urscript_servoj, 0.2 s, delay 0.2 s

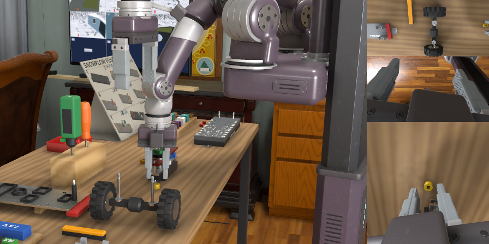R joints -62 58 36 52 0 33 -54, 279 229 41, 0 1 -100, 90 43 0, 31. L joints 62 0 26 113 -1 41 -62, 200 461 315, -1 0 -100, 0 -100 0, 92. Torso joints 832. Base. Camera -332 1338 461, 43 -88 -22, -90 -44 2
servoj([-1.0855, 1.0133, 0.6352, 0.9128, 0.0051, 0.5724, -0.9389]) # right
rq_move(171) # right
servoj([1.0899, 0.0009, 0.4561, 1.9732, -0.0098, 0.7161, -1.0816]) # left
rq_move(5) # left
set_torso([0.832])
set_base([0.000, 0.000, 0.0000])

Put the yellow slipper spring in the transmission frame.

servoj([-1.0862, 1.0353, 0.6321, 0.8999, 0.0054, 0.5645, -0.9384]) # right
servoj([1.0898, 0.0019, 0.4559, 1.9723, -0.0097, 0.7168, -1.0816]) # left
